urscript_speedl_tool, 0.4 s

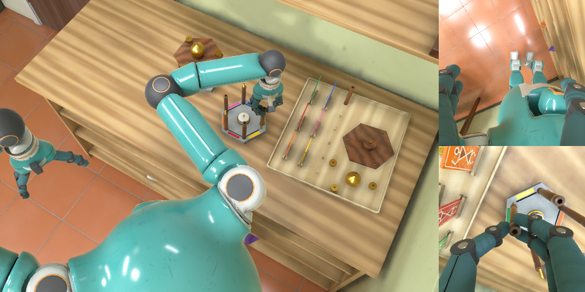R 109 1110 689, -1 100 1, -99 -1 -12, 3, tips 0 -10 146, 12 10 147, -12 10 147. L -421 881 371, 0 100 0, 88 0 47, 126, tips 0 75 145, 12 -74 147, -12 -74 147. Base. Camera 1257, -3 89 45, 100 3 0

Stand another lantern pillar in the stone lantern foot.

speedl(in_tool([0.000, 0.000, 0.068, 0.00, 0.00, 0.00]), a=5) # right
rq_move(255) # right
set_thumb([0.000, -0.001, -0.001]) # right
set_index([0.000, 0.002, 0.001]) # right
set_middle([0.000, 0.000, 0.000]) # right
speedl(in_tool([0.000, 0.000, 0.000, 0.00, 0.00, 0.00]), a=5) # left
rq_move(0) # left
set_thumb([0.000, 0.000, 0.000]) # left
set_index([0.000, 0.000, 0.000]) # left
set_middle([0.000, 0.000, 0.000]) # left
set_base([0.000, 0.000, 0.000])
